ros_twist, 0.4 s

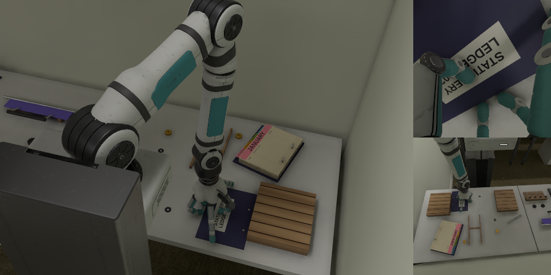R 338 -163 3, -1 -8 -100, 1 100 -8, 46, tips 0 -30 133, 111 -36 131, 17 27 134, -18 27 134, -113 -37 129. Base. Camera -487 -351 1135, 70 18 -69, 27 -96 2

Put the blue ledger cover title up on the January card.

twist: {linear: {x: -0.002, y: -0.007, z: 0.069}, angular: {x: -0.13, y: 0.01, z: -0.13}}
gripper: {position: 0.034}
thumb: {thumb_x: 0.000, thumb_y: 0.000, thumb_z: 0.000}
index: {index_x: 0.000, index_y: 0.000, index_z: 0.000}
middle: {middle_x: 0.002, middle_y: -0.001, middle_z: 0.001}
ring: {ring_x: 0.000, ring_y: -0.008, ring_z: -0.001}
little: {little_x: 0.000, little_y: 0.000, little_z: 0.000}
cmd_vel: {linear: {x: 0.000, y: 0.000}, angular: {z: 0.000}}
